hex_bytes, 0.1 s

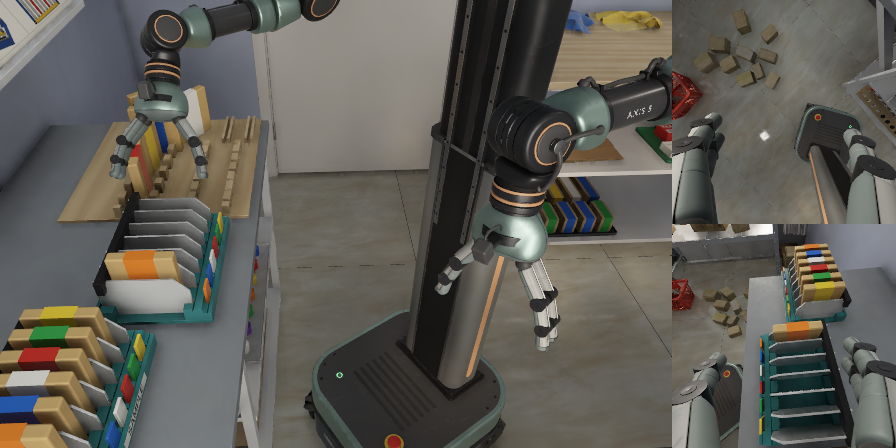R -301 502 736, -1 72 -70, -100 0 0, 126, tips 0 -72 146, 12 71 147, -12 72 147. L 202 520 444, -4 98 -22, -73 12 68, 126, tips 0 75 145, 12 -74 147, -12 -74 147. Base. Camera 741, 0 65 76, 100 0 0

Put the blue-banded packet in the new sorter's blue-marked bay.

7077D574D87A803777000800800800800800800800800800800800800800800800000800800800800800800800800800800800800
